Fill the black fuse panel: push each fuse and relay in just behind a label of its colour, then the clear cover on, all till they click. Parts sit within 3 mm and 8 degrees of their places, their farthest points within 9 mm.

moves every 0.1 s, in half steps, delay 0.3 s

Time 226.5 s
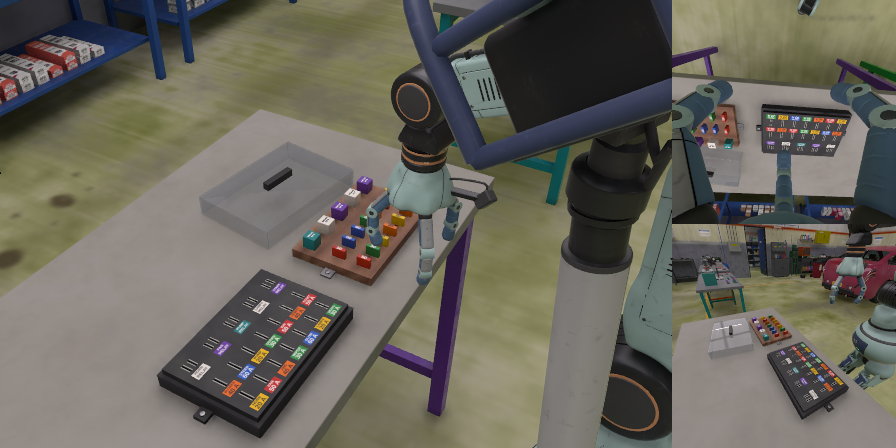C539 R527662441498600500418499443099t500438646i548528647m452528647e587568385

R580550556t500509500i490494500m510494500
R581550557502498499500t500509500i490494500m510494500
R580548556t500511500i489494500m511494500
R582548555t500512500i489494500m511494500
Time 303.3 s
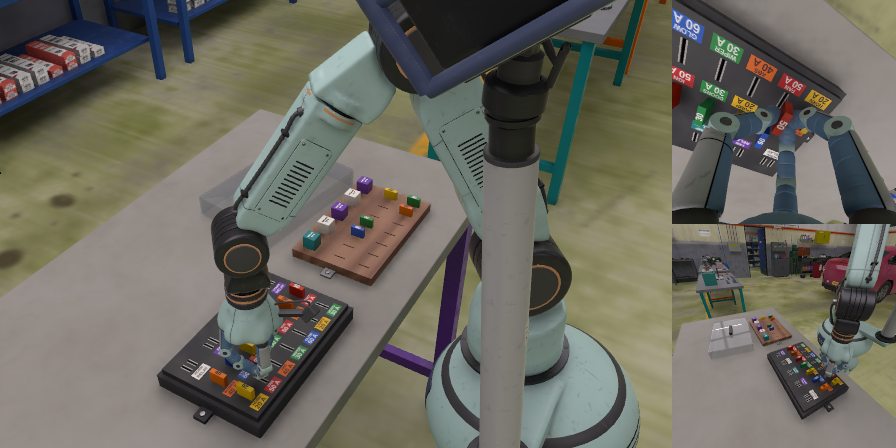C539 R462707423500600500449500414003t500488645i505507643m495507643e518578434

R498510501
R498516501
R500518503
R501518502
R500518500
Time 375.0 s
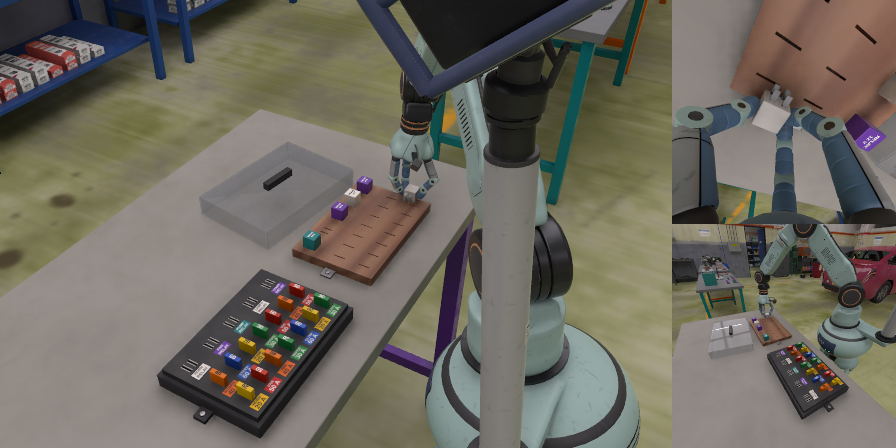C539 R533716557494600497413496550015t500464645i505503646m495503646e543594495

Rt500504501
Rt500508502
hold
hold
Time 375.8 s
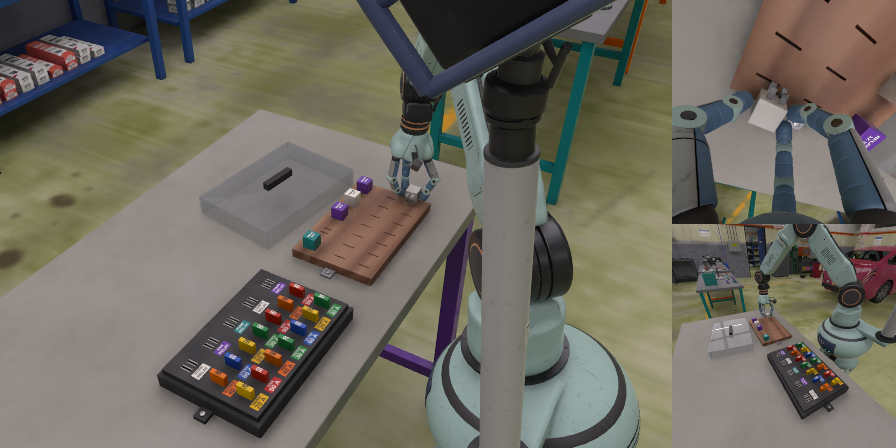C539 R533716557494600497413496550028t500457647i510506647m490506647e543594495

R500464500
R500468500
R500482500
hold
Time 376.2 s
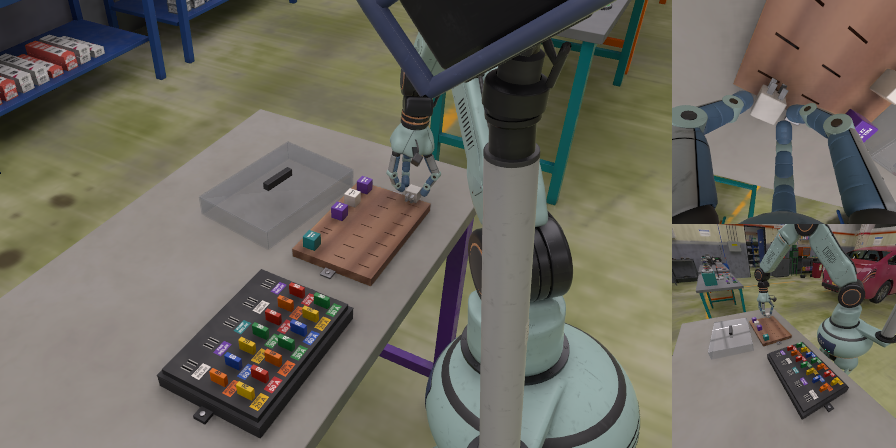C539 R533711557494600498413496550028t500457647i510506647m490506647e543592493

hold
R502490503t500510500i513508500m487508500
R506480508t500501500i526515500m474515500
R519478513m476514500
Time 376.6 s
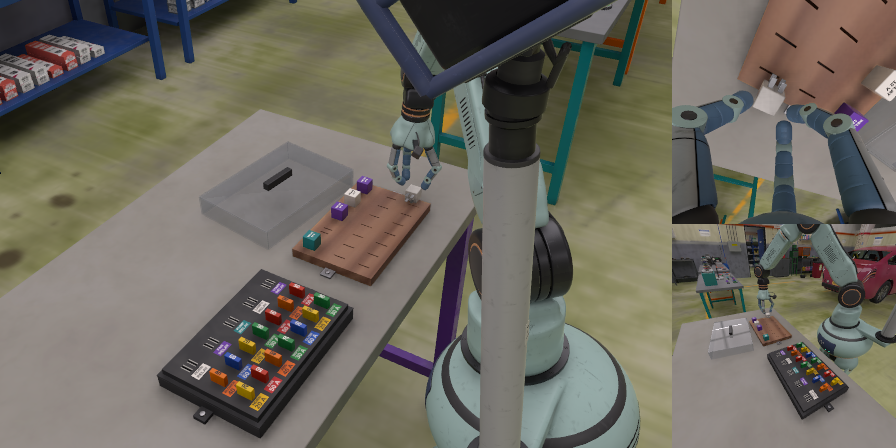C539 R533709557494600497413496550028t500457647i510506647m490506647e543591492

R528480514498498501500
R520490510495488504500
R508500504492478506500
R501502502489474508500
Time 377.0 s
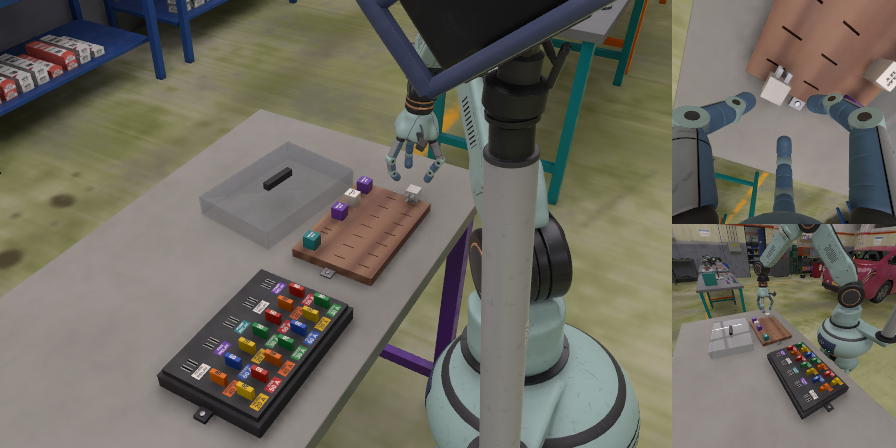C539 R536704559493600497413496549064t500459647i534520647m466520647e545590491

R501502502490474510500
R503504500491474511500
R503502500491472511500
R501502502491472511500
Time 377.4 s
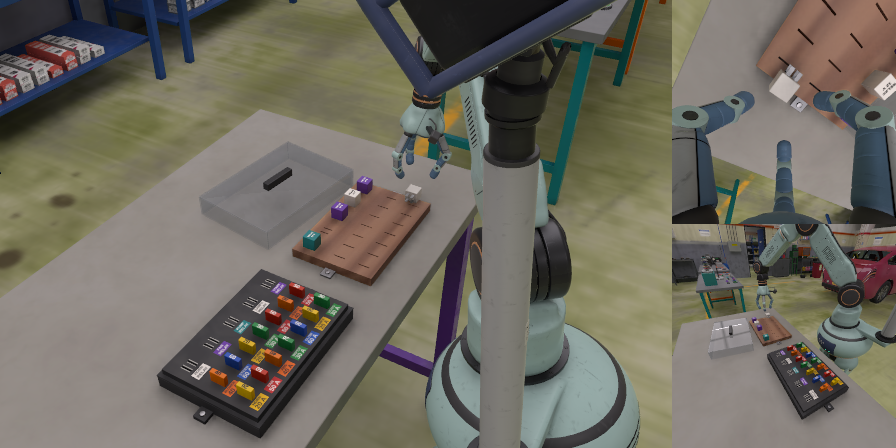C539 R537704560489599488406493533068t500458647i536521647m464521647e547593495

R501502502491474511500
R503504500492474513500
R503502500492474513500
R501502502492474513500
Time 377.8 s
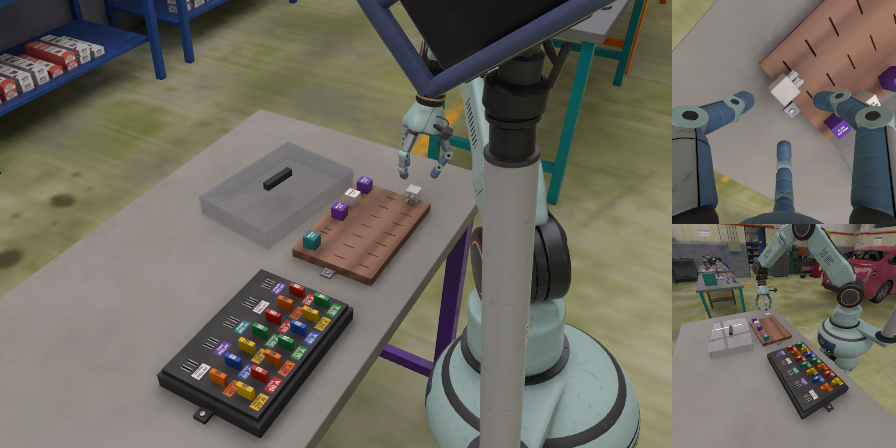C539 R538705560484596479402487514068t500458647i536521647m464521647e549597500

R501504502493474515500
R503504500492476516500
R503502500492476516500
R501502502495476516500
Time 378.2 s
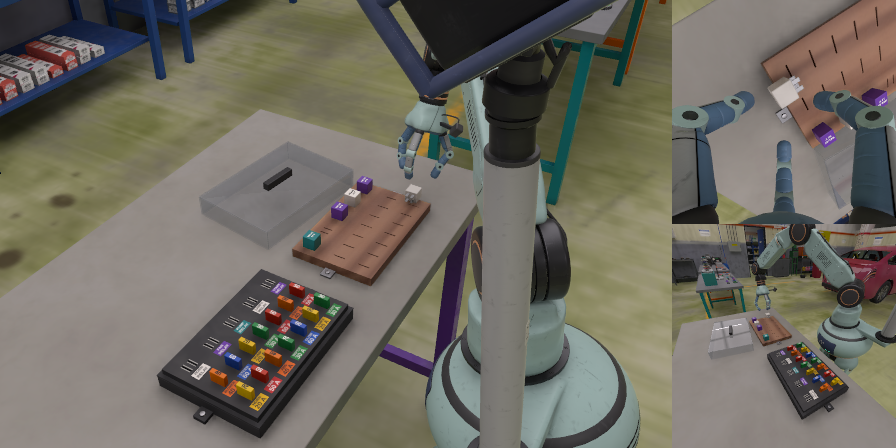C539 R538705560480593470403477495068t500458647i536521647m464521647e550602504

R500504500495476516500
R502504499494476519500
R503504500494476519500
R503502500494476519500
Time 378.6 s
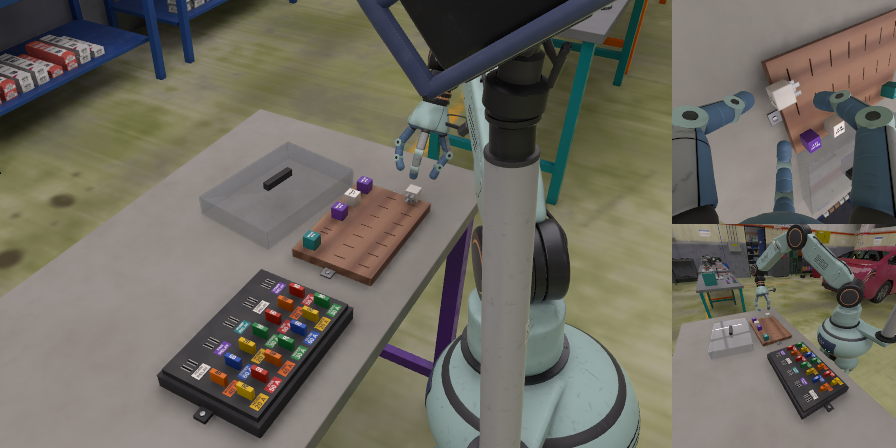C539 R538706560475589461409465478068t500458647i536521647m464521647e552607508

R502502499494478519500
R501504502495478521500
R501504502497478520500
R503504500495478521500
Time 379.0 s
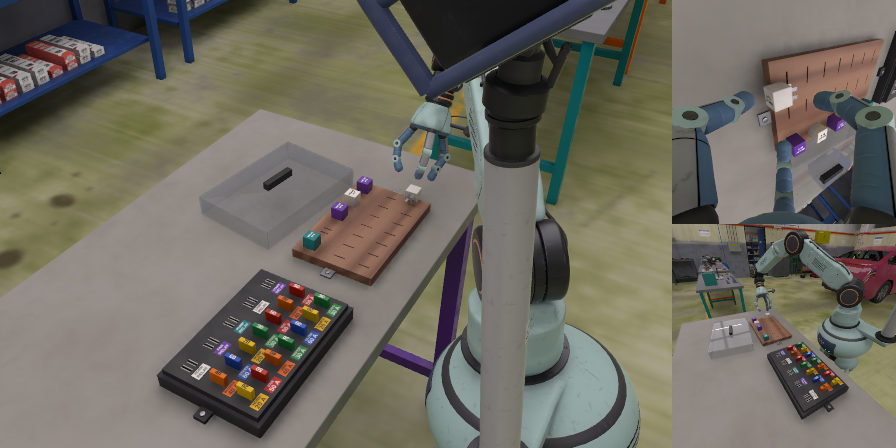C539 R539706559470583452420451465068t500458647i536521647m464521647e554613512

R502502499496480522500
R502504499496480522500
R503504500496480522500
R501504502496480522500
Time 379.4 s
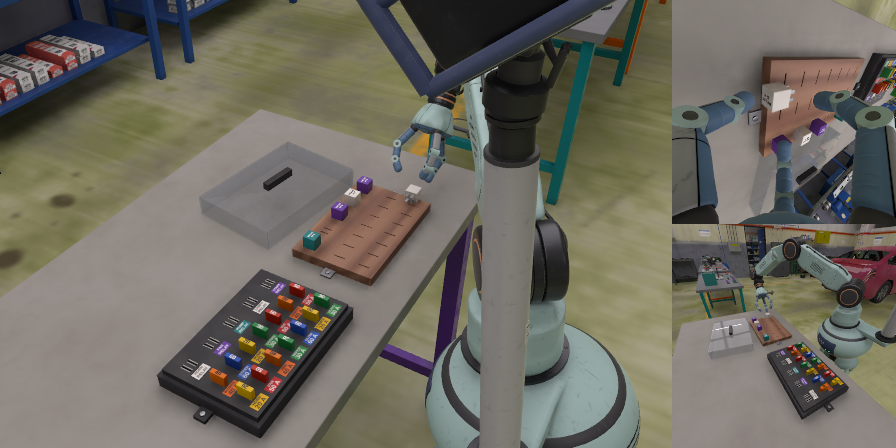C539 R539707559466576445436439454068t500458647i536521647m464521647e556619516

R501504502496480522500
R500504500498482524500
R502506499498484524500
R496520491499490516500
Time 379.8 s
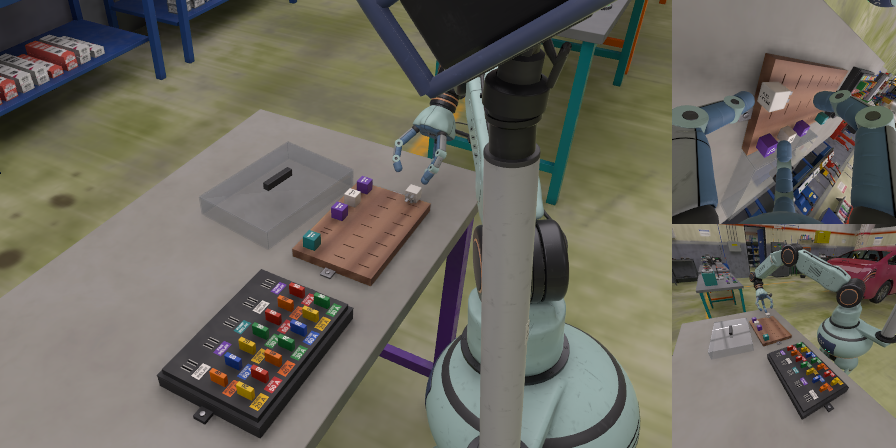C539 R539707559463569438455428447068t500458647i536521647m464521647e557627520

R489534481
R490528483
R495518489
R498508497
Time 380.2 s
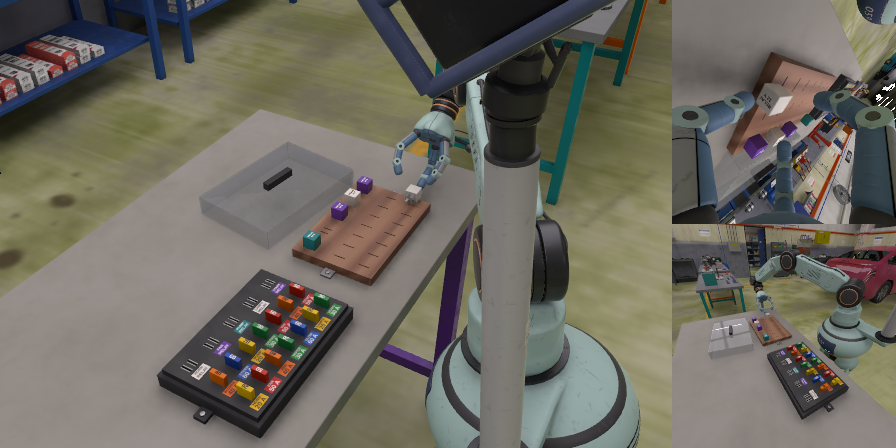C539 R538711557461564434468423445068t500458647i536521647m464521647e558631521

R499504498
hold
hold
R494500492
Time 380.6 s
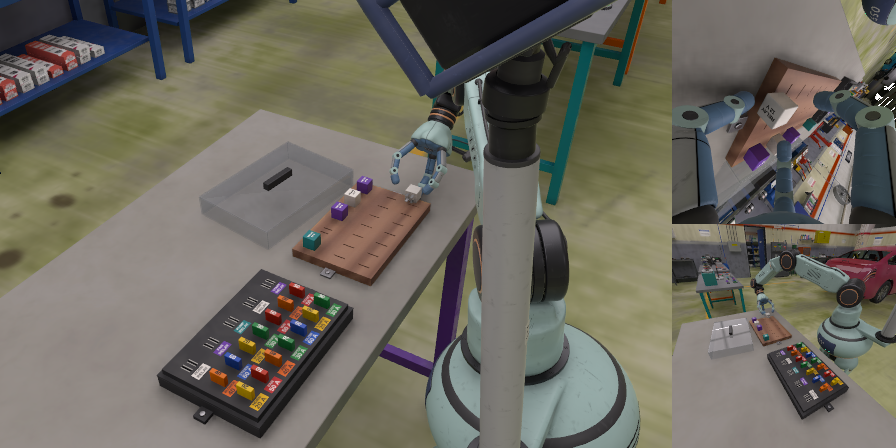C539 R537714555461564434468423445068t500458647i536521647m464521647e557631521

R490502483
R492502486
hold
hold
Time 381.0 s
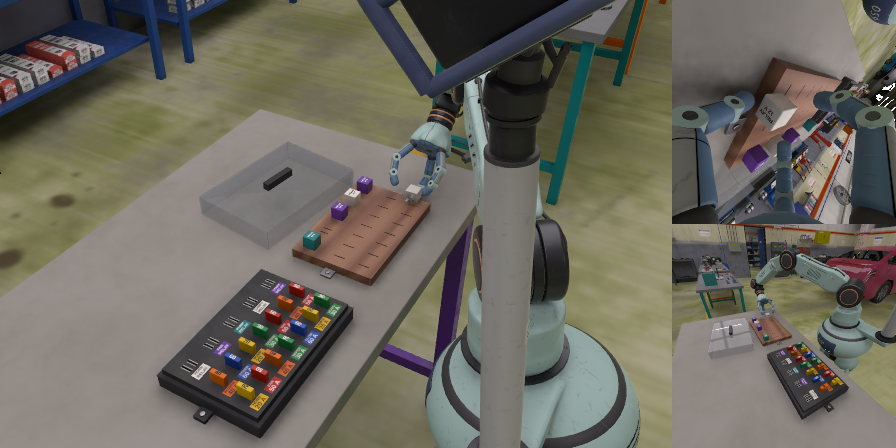C539 R536714554461564434468423445068t500458647i536521647m464521647e556629520

hold
R499500498
R496500495
R495500494
R495500494
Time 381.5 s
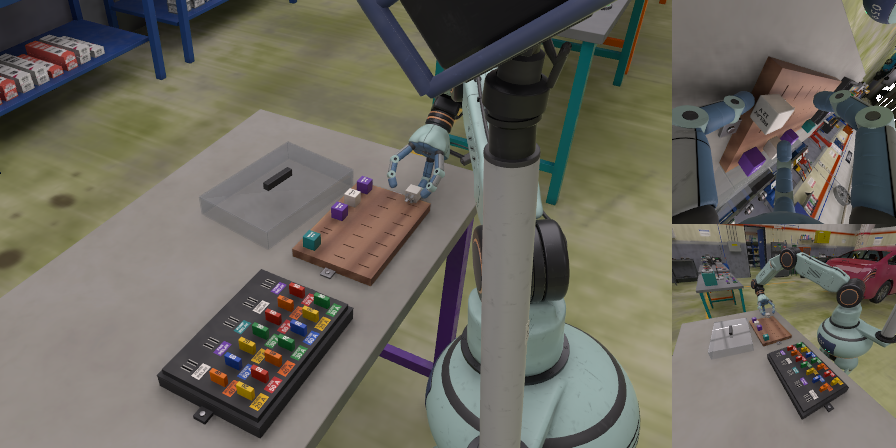C539 R536714553461564434467423445068t500458647i536521647m464521647e556628520

R497500492
R497500492
R496500495
R500500500
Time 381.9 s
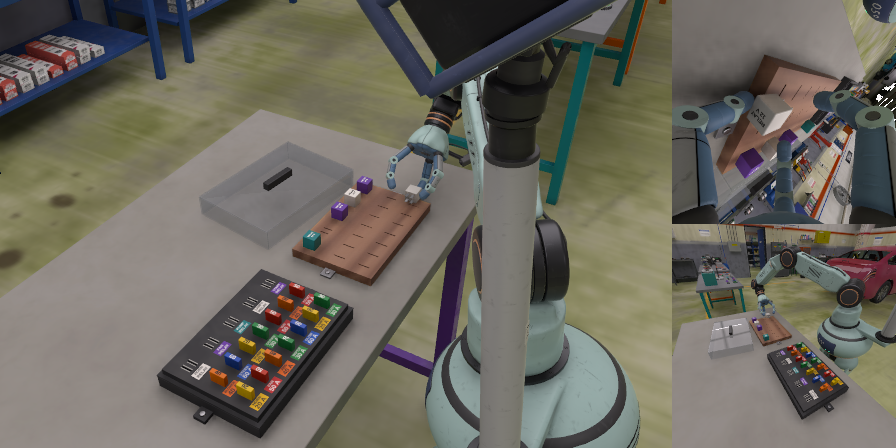C539 R535714552461564434467423445068t500458647i536521647m464521647e555627520

hold
hold
Rt500502500
hold
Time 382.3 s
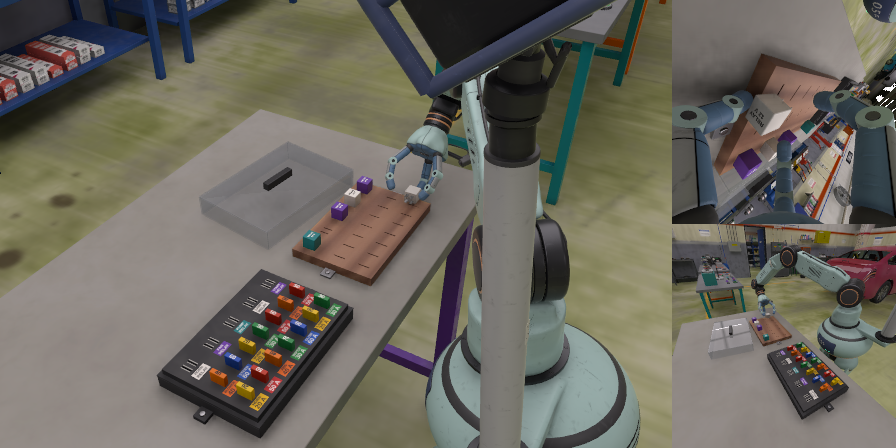C539 R535714551461564434467424444069t500457647i536521647m464521647e555627519

hold
R500500500
R501496502499498498500
R500492500t500502500
R500488500
R499486498
R498486497
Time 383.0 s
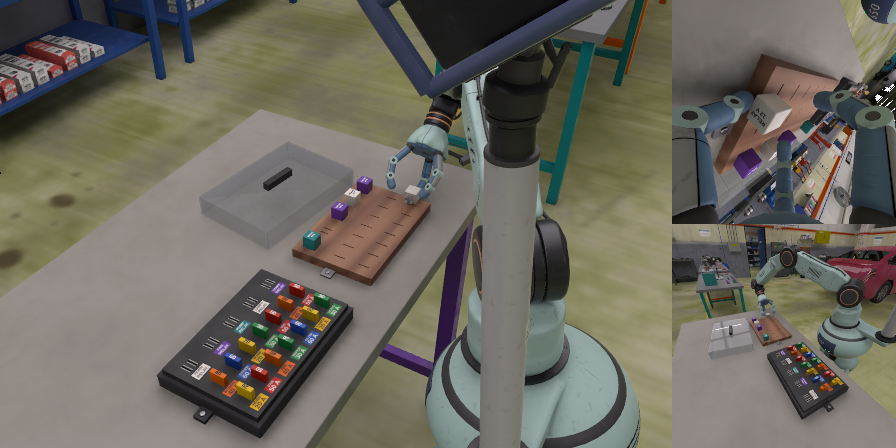C539 R535714551462564434467424445068t500458647i536521647m464521647e555627519

R496488495
R496490495
R498494497
hold
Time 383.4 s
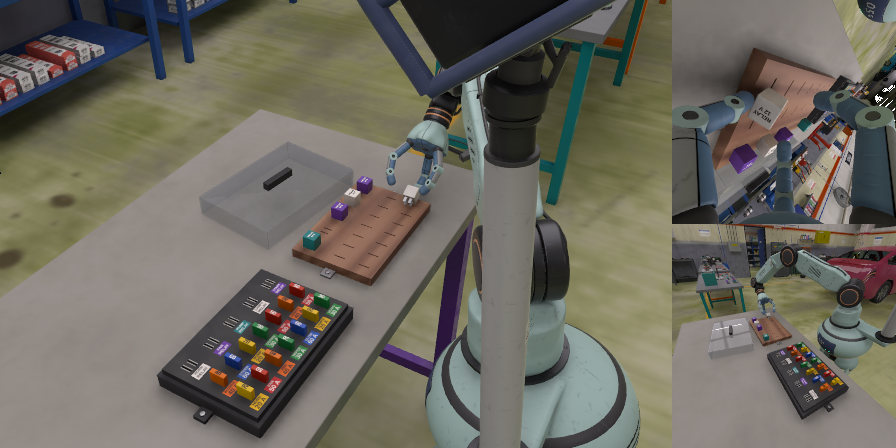C539 R535711551462564434467424445068t500458647i536521647m464521647e555625519

hold
Rt500503499
Ri492495500m509495500
Ri488493503m512493503
Ri488493503m512493503
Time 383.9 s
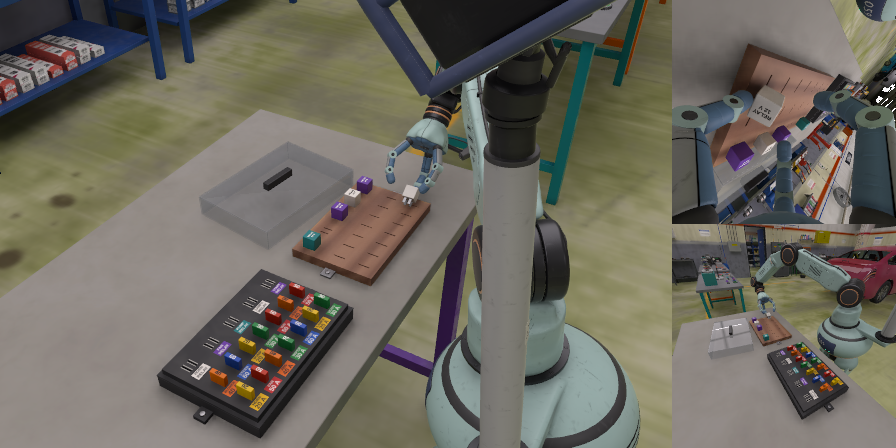C539 R534710551462564434467424444069t500457647i536521647m464521647e555624518

Ri486492501m514492501
Ri483490497m517490497
hold
hold
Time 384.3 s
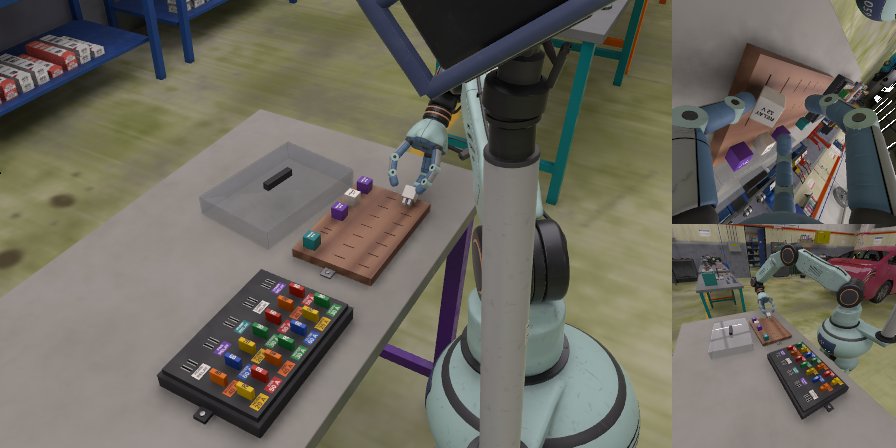C539 R534710551462564434467423445050t500459646i525514650m475515650e555624518

hold
hold
hold
R501504502t500504501i496498500m504498500
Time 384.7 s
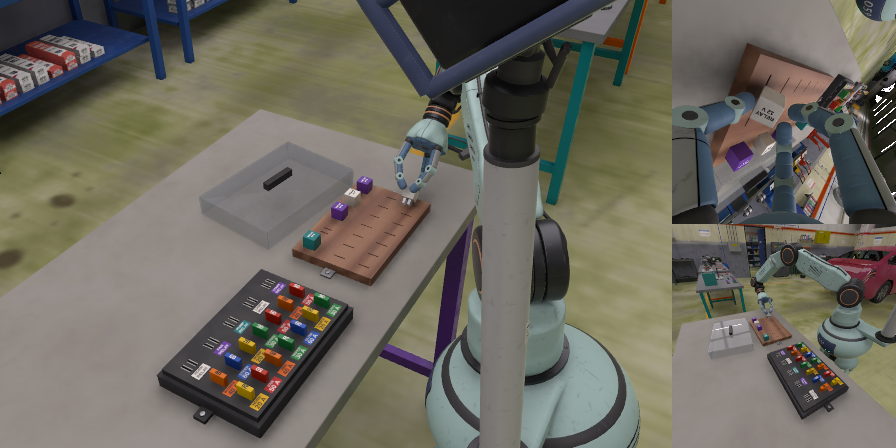C539 R534710551462564434467423445027t500459646i511506647m489506647e555624518

R502506503
Rt500504500i496498500m504497500
Rt500505500i496498500m504497500
R500500500t500502500
Rt500516495i481489486m519489486
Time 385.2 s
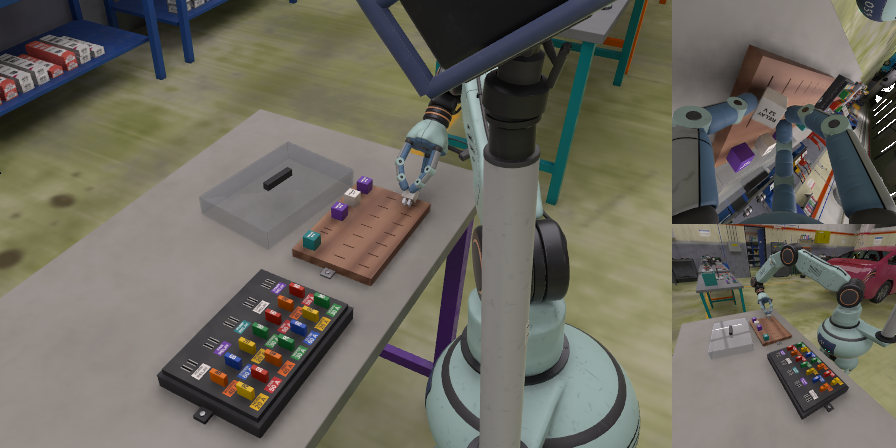C539 R534711551462564434467423445020t500463647i507504647m493505647e555625519

Rt500532486i466480465m534480465
Rt500542476i459476446m541477446
Ri459477448m540477448
Rt500541477m541477448
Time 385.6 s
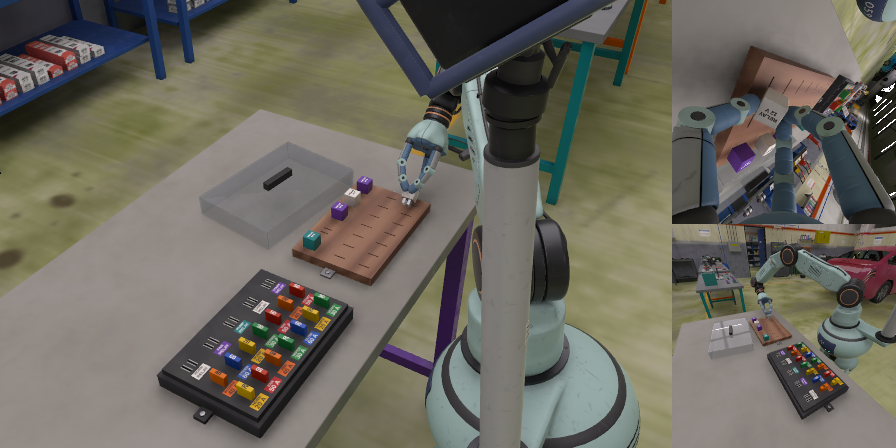C539 R535711551462564434467423445015t500465646i505502647m495503647e555625519

Ri459476448
hold
hold
hold
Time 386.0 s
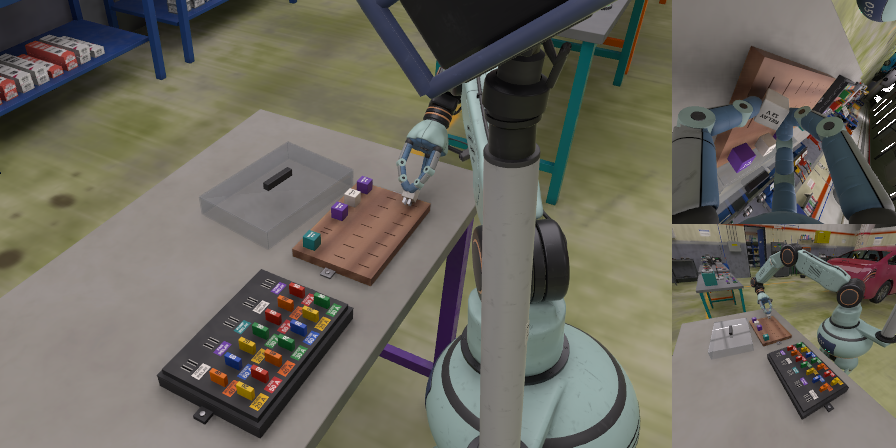C539 R535711551462564434467423445013t500468645i505503646m496503646e555625519

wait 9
R500486500
R499470498
R492450489
R480438475502500499500
R459448451506500498500
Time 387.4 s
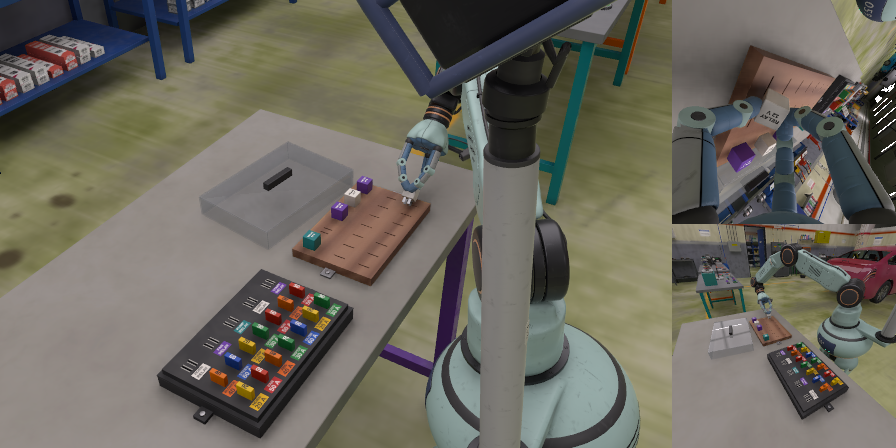C539 R534709551462564434467423445013t500468645i505503646m496503646e555623518

R442466431509500496500
R431480419511500492500
R429490416515500489500
R430496417516500491500
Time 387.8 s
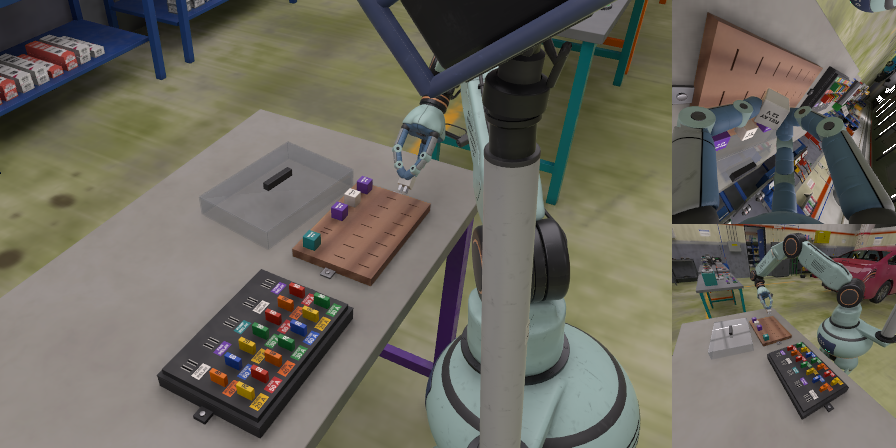C539 R528698543462567436466426442013t500468645i505503646m496503646e550607508

R431498419516500491500
R432498416516500491500
R433498418516498491500
R432498416516498491500
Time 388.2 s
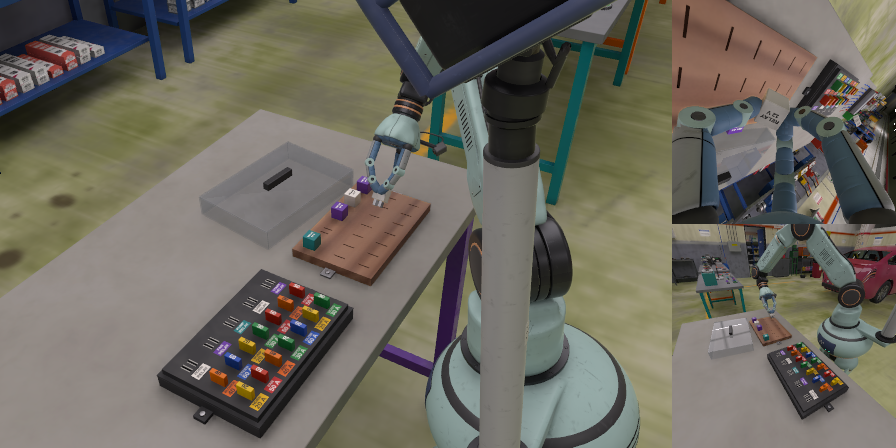C539 R513696525467576444461435435013t500468645i505503646m496503646e541592492

R431498419514500492500
R431498419514500492500
R433498418516500491500
R432498416516500491500
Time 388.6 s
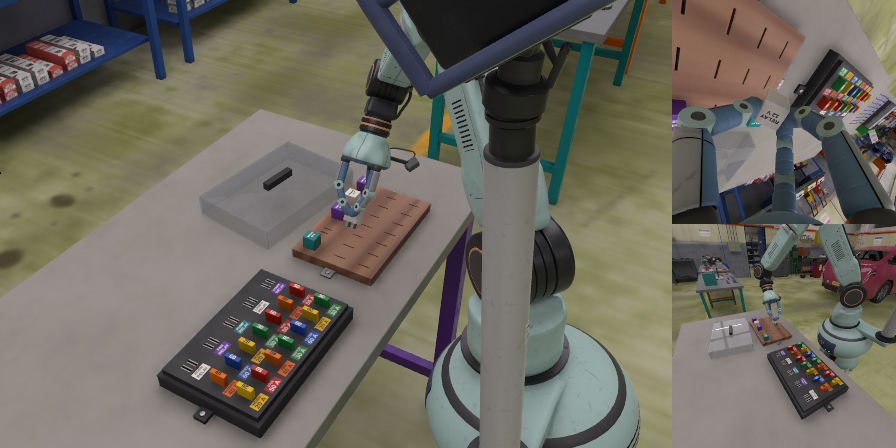C539 R498696507473584453458446427013t500468645i505503646m496503646e535582475

R430498417516500491500
R431498419516500491500
R431498419516500491500
R433500418514500492500
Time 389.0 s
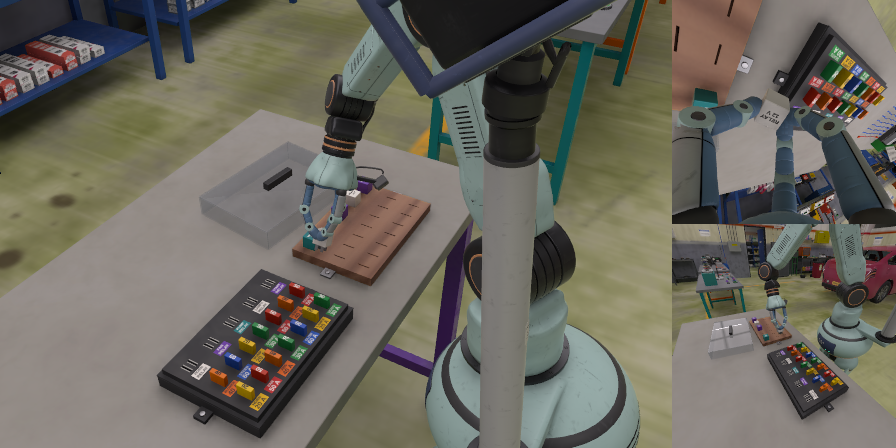C539 R483696489479591464454458421013t500468645i505503646m496503646e532577461

R431500419514500492500
R430498417516500491500
R430498417516502491500
R430498417514502492500
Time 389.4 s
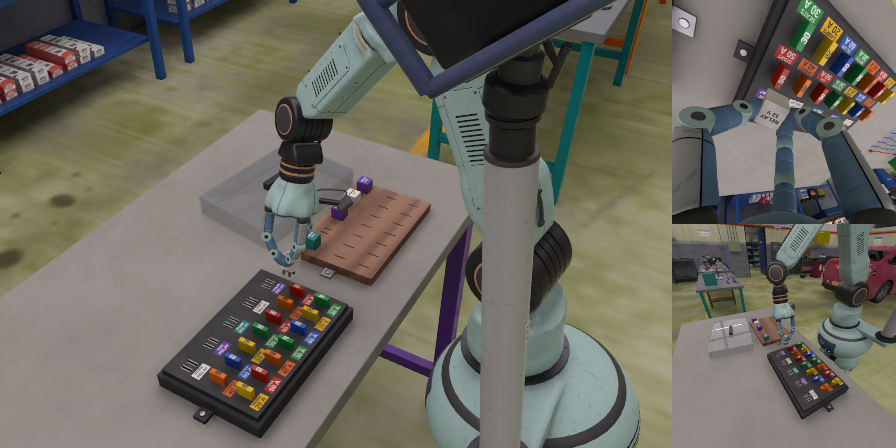C539 R468696471486596475452471417013t500468645i505503646m496503646e528576452

R431500419514500492500
R429500418514500492500
R429500418514500492500
R431506419513500493500
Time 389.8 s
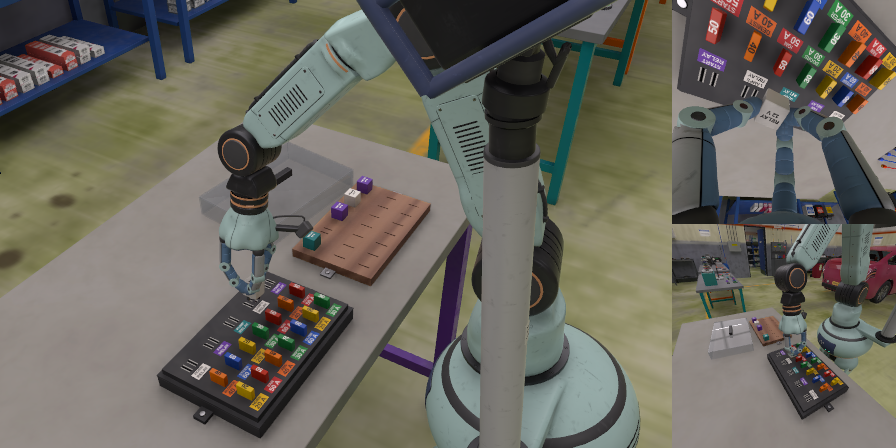C539 R453696453493599487450485415013t500468645i505503646m496503646e520578445

R436512423511502495500
R448522439508502497500
R463528455
R480528475
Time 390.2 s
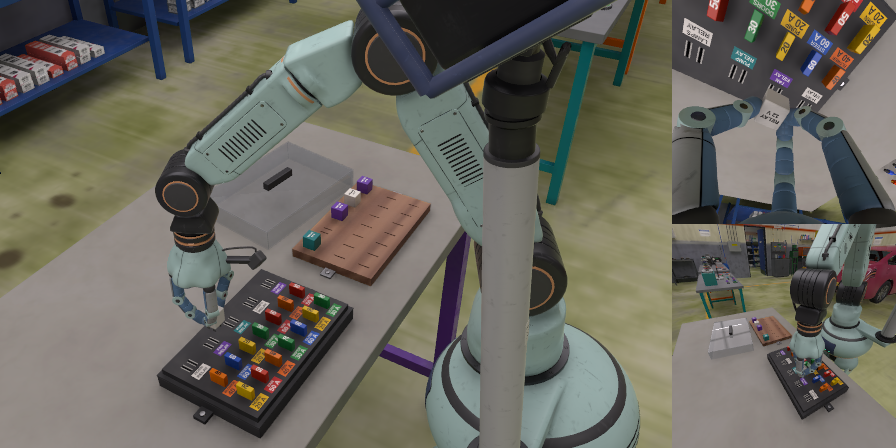C539 R438697435499600497450497414013t500468645i505503646m496503646e507585437

R493522493
R500512500
hold
hold
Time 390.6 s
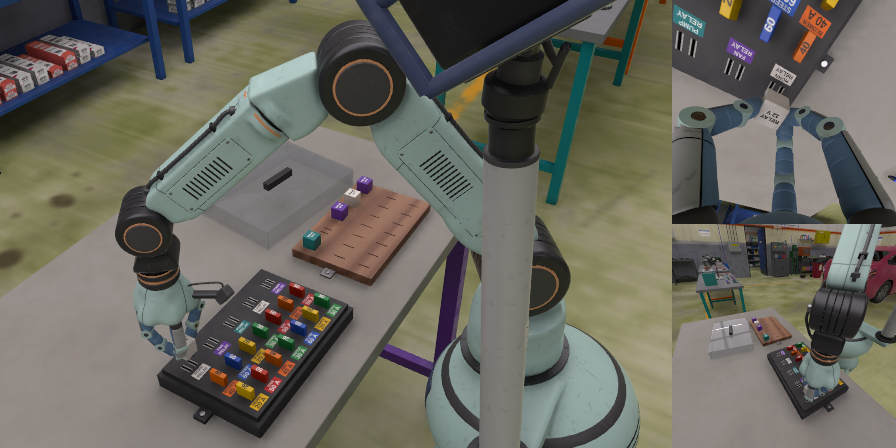C539 R431703427500600500449500414013t500468645i505503646m496503646e501589434

hold
R501510502502500499500
R502520503
R501522502
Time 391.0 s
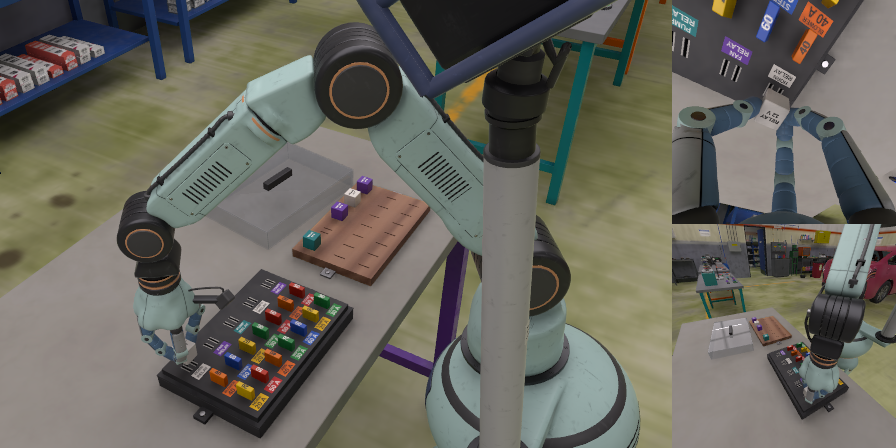C539 R431703427500600499449499414013t500468645i505503646m496503646e501589434

R500520500
R500520500
R500526500
R500530500
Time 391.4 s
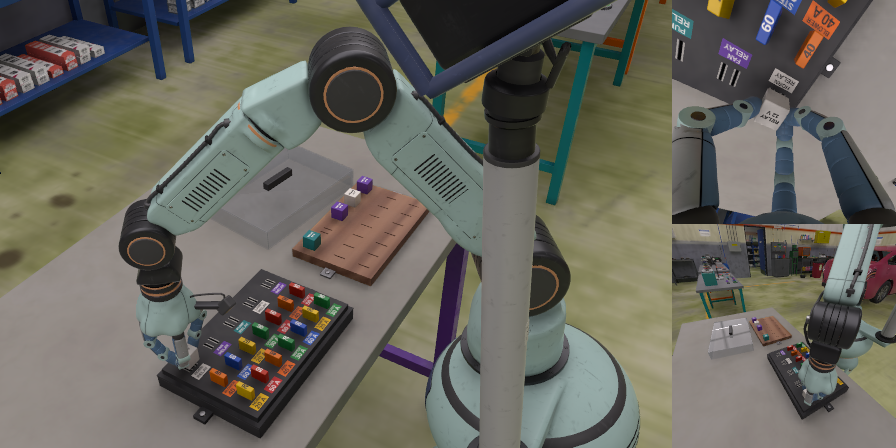C539 R431707427500600500449500414013t500468645i505503646m496503646e499591434

R500534500
R500532500
hold
R499526498499498498500
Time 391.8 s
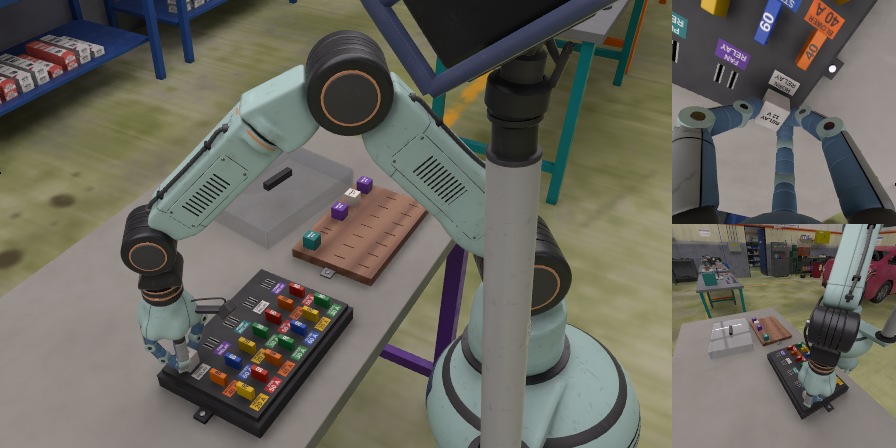C539 R431710428500600500449500414013t500468645i505503646m496504646e498592434

hold
R500524500t500531486i465479464m534479464
R500512500t500511497i486491491m514492491
R498500501t500499500i501500500m499500500
